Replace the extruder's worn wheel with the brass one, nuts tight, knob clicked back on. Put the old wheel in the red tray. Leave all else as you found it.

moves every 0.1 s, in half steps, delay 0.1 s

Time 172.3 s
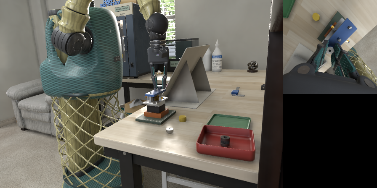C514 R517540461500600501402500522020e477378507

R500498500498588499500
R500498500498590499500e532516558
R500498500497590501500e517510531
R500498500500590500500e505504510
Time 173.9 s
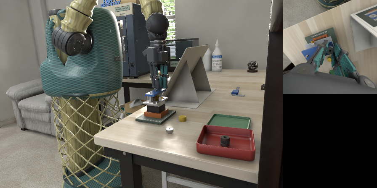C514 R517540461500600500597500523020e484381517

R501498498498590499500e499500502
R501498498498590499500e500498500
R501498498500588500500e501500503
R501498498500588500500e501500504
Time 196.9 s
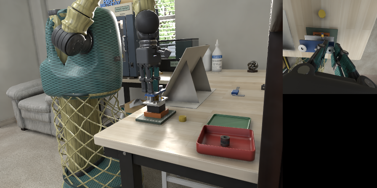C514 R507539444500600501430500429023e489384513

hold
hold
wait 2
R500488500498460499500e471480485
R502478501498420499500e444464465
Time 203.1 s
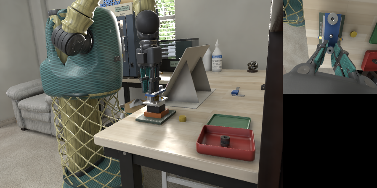C514 R507539444500600500561501421020e489384513

R500498500501588498500e494496494
R500498500501590498500e498500499
R500498500500590500500e501500503
R502498501500588500500e501500503
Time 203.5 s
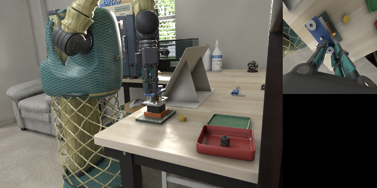C514 R507539444500600501498501400020e488384512

R502498501500590500500e501502504
R500498500500588500500e499500502
R500498500500584500500e497498497
R500498500500554500500e496496494
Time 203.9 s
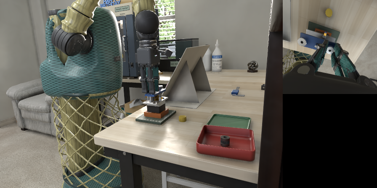C514 R507539444500600500437500422020e488384512

R502498501500520500500
hold
hold
R500500500
hold
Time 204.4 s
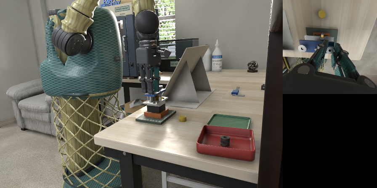C514 R507539444500600500430500428020e488384512

hold
hold
R500500500500500500500
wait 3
R500500500500500500510
hold
hold
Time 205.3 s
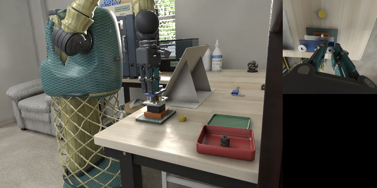C514 R507539444500600500430500428030e488384512

hold
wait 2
R500488500500460500500e473484485
R500478500500420500500e448468466
R499480502500398500500e436464450
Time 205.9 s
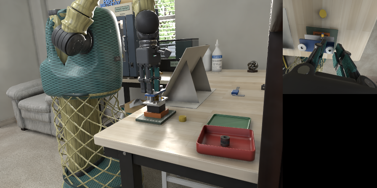C514 R507538444500600500446500416031e483380508

R500490500500390500500e436470438
R502496501500390500500e439478434
R500498500500394500500
R499498502500396500500e469492465
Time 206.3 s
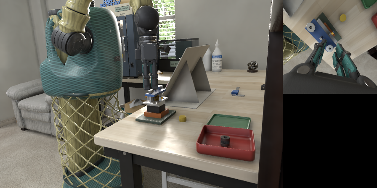C514 R507536444500600501524500403031e470375495

R500500500500398500500
R502500501500400500500
R500500500500400500500
R500498500498398499500
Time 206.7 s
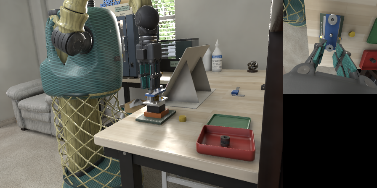C514 R507536444500600501585500448031e468375492

R499500502498400499500
R499500502499400502500
R500500500499400502500
R502500501500400500500
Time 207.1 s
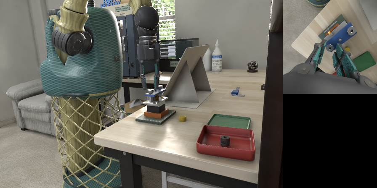C514 R507536444500600500598501521031e468375493

R499498502500400500500
R500498500500398500500
R500500500500398500500
R500500500500400500500
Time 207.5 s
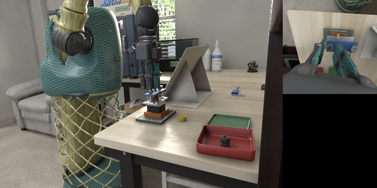C514 R507536444500600500556500583031e468375493

R500500500499400502500
R499500502499398502500
R499500502500398500500
R500500500500398500500
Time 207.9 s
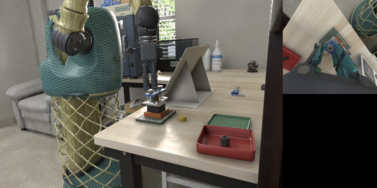C514 R507536444500600500483500598031e468375493

R500504500500400500500
R502510501500400500500
R500516500499404502500
R500518500499424502500
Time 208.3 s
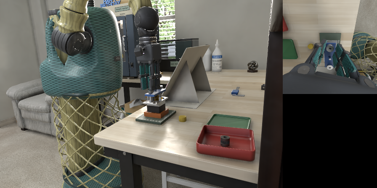C514 R507537444500600500420500560031e469376492

R500510500500462500500
hold
hold
hold
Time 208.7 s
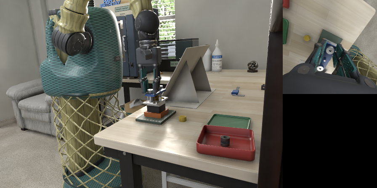C514 R507539444500600500407500537031e470377490

R501500503500500500481
hold
hold
hold
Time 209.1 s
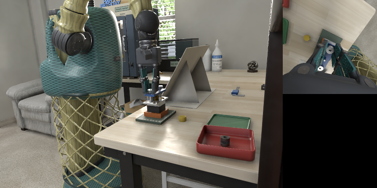C514 R507539444500600500407500537020e470377490

R500498500500516500500e521504526
R500498500500550500500e546510554
R502498501500580500500
R502498501500600500500
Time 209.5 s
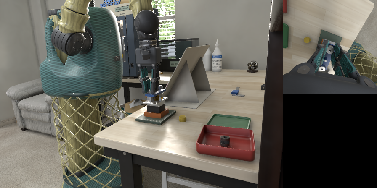C514 R507539444500600500419500559020e477378498

R500498500499606502500
R500498500499602502500e555528566
R502498501497594501500e538522546
R500498500498590499500e521512526
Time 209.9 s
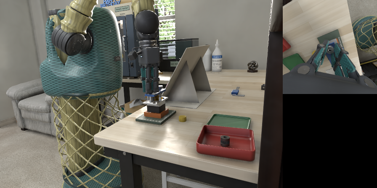C514 R507539444500600500483500599020e487383511

R500498500498588499500e507504511
R500498500500588500500e496500499
R500498500500590500500e496498499
R502498501500588500500e500500500
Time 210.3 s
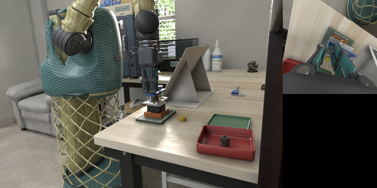C514 R507539444500600500549500587020e488384512

R502498501500588500500e499500502
R502498501500590500500e501502503
R502498501500590500500e497498497
R502498501500588500500e496496494
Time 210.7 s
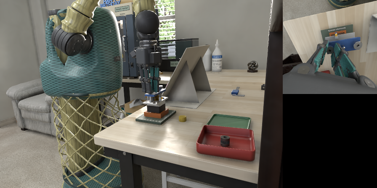C514 R507539444500600500593500538020e488384512

R500498500500588500500e498500499
R502498501500588500500e501502503
R502498501500590500500e503502505
R502498501500590500500e504502506
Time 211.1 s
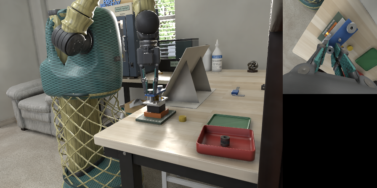C514 R507539444500600500596500472020e488384512

R502498501500590500500e503500503
R502498501500590500500e495496496
R502498501500588500500e493496496
R500498500498588499500e498498499
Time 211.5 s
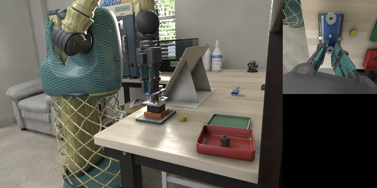C514 R507540444500600500557501418020e488384512

R502498501498588499500e501500503
R502498501501590498500e501500503
R502498501501588498500e501502504
R502498501500588500500e499500502
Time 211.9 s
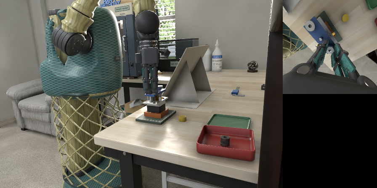C514 R507540444500600501493501400020e489384512

R502498501500590500500e498498499
R502498501500588500500e497498497
R502498501500560500500e495496496
R502498501498524499500
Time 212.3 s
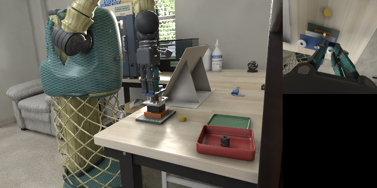C514 R507540444500600501434500425020e488384512

hold
R502498501500500500500
hold
R502498501500498500510
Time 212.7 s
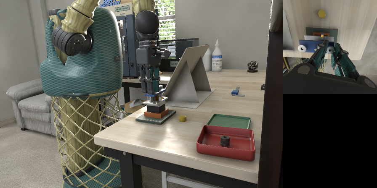C514 R507540444500600500430500429020e489384512

hold
hold
hold
hold
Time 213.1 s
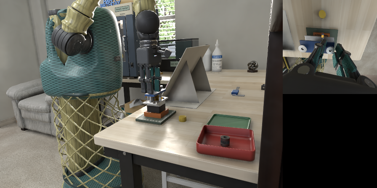C514 R507539444500600500430500428030e489384512

hold
R498490499500462500500e471482480
R498480499500422500500e445466461
R498482499500400500500e437464448
R500490500500390500500e436470438
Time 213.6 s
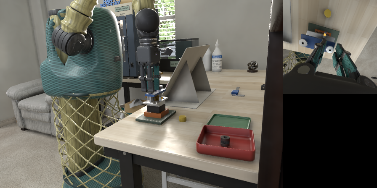C514 R507537444500600500463500407030e479379505

R502496501500388500500e439478434
R500498500500390500500
R499500502500394500500e471494466
R502498501500398500500
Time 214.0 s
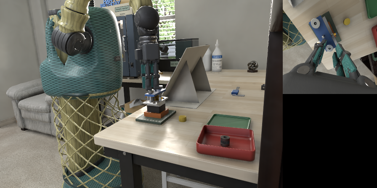C514 R507536444500600500544500410030e469375493

R501498503499400502500
R499500502500400500500
R500500500500400500500
R500500500500400500500
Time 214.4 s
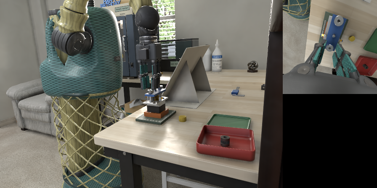C514 R507536444500600500594500466030e468375493

R499500502500400500500
R499500502500400500500
R500498500500400500500
R500498500500400500500
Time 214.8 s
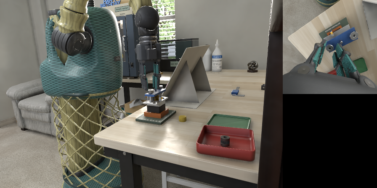C514 R507536444500600500592500540030e468375493

R500500500500400500500
R500500500500400500500
R500500500500400500500
R500500500500400500500
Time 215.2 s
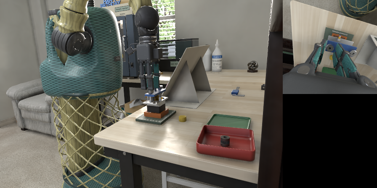C514 R507536444500600500539500592030e468375493

R499500502500398500500
R500500500500400500500
R500500500498400499500
R500504500498400499500
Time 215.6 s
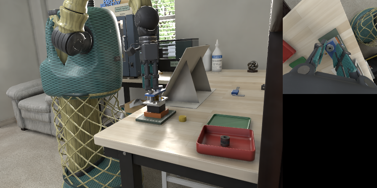C514 R507536444500600500464500593030e468375492

R499510502499402502500
R502518501499404502500
R502516501500428500500
R500508500500466500500
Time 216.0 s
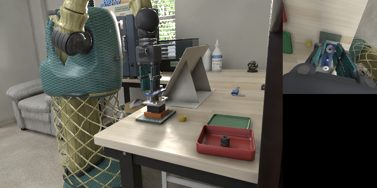C514 R507539444500600500412500547030e470377491

R497502501500492500500
hold
hold
R500500500500500500470
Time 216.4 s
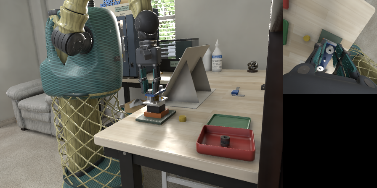C514 R507540444500600500408500539030e470377490

hold
hold
hold
R500498500500522500500e526506531
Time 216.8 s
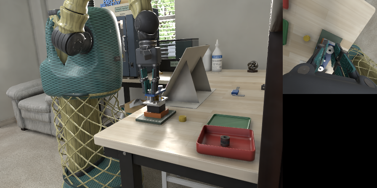C514 R507540444500600500408500539020e470377490

R500498500500556500500e556514566
R502498501500586500500
R502498501499604502500
R500498500499606502500
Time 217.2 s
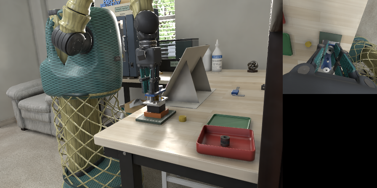C514 R507540444501600501436500577020e482380504

R502498501499598502500e553528565
R500498500497590501500e527516534
R500498500498588499500e508504513
R500498500500588500500e501500503
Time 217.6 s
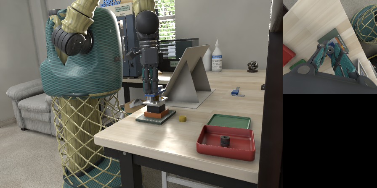C514 R507540444500600500504500600020e489384512

R500498500500588500500e499500502
R502498501500590500500e497500501
R502498501500590500500e500500500
R502498501500588500500e500500500
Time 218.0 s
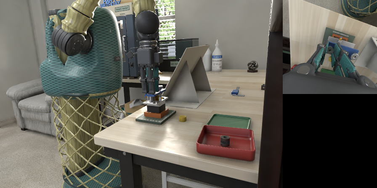C514 R507540444500600500565500576020e489384512

R502498501500588500500e500500500
R500498500500588500500e499500502
R500498500500590500500e501500503
R502498501500590500500e501500503
